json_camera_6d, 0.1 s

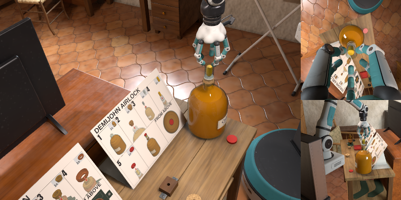R 221 -156 1098, 9 73 68, -33 66 -67, 50, tips 0 -33 147, 31 -10 147, 20 27 147, -19 26 147, -31 -10 146. Base. Camera 1033, -10 -73 -68
{"arm": {"position": [0.221, -0.156, 1.098], "rotation": [0.940, 0.165, -0.299, -0.330, 0.663, -0.672], "gripper": 0.050, "thumb": [0.000, -0.033, 0.147], "index": [0.031, -0.010, 0.147], "middle": [0.020, 0.027, 0.147], "ring": [-0.019, 0.026, 0.147], "little": [-0.031, -0.010, 0.146]}, "base": [0.000, 0.000, 0.000]}

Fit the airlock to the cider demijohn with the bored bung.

{"arm": {"position": [0.221, -0.158, 1.096], "rotation": [0.939, 0.161, -0.306, -0.332, 0.665, -0.669], "gripper": 0.050, "thumb": [0.000, -0.032, 0.147], "index": [0.031, -0.010, 0.147], "middle": [0.019, 0.026, 0.147], "ring": [-0.019, 0.027, 0.147], "little": [-0.030, -0.010, 0.146]}, "base": [0.000, 0.000, 0.000]}
